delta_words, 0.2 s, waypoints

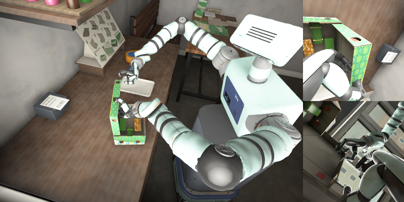R -103 491 609, -83 9 -55, 55 -5 -83, 28, tips 13 11 90, 13 68 91, 5 36 62. L -113 520 480, -80 -9 60, 10 -100 -2, 15, tips 14 -20 91, 14 -58 92, 5 -37 63. Base. Camera 725, 6 71 70, 100 -8 0

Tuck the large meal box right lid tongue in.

R right 0 open 1t500500500i500500500m500501500 L left 4 up 1 away 2 cw 1 tipright 1 close 7t500495500i500505500m500500500
